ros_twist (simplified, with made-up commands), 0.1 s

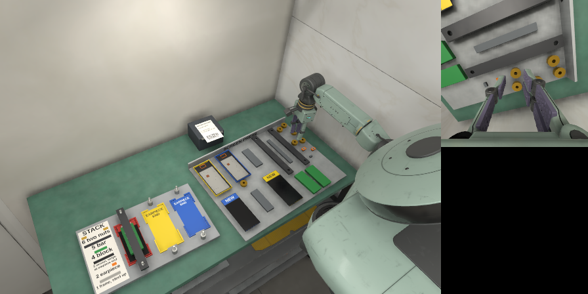R 685 -343 83, 0 1 -100, 96 -29 0, 34. Base. Camera 62 479 1021, 56 -39 -73, -53 -84 4

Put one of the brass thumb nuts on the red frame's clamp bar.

twist: {linear: {x: -0.001, y: -0.004, z: -0.008}, angular: {x: -0.02, y: -0.01, z: 0.05}}
gripper: {position: 0.034}
cmd_vel: {linear: {x: 0.000, y: 0.000}, angular: {z: 0.00}}
